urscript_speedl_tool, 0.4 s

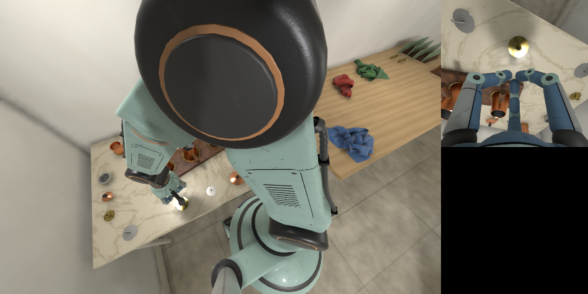R -186 594 149, 0 100 0, -95 0 -31, 6, tips 0 -13 142, 9 5 141, -8 5 141. Base. Camera 701, 0 86 51, 100 0 0

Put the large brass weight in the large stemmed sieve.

speedl(in_tool([0.062, -0.014, 0.105, 0.00, 0.00, 0.10]), a=5)
rq_move(205)
set_thumb([0.000, -0.006, 0.005])
set_index([0.007, 0.004, 0.005])
set_middle([-0.009, 0.004, 0.004])
set_base([0.000, 0.000, 0.000])
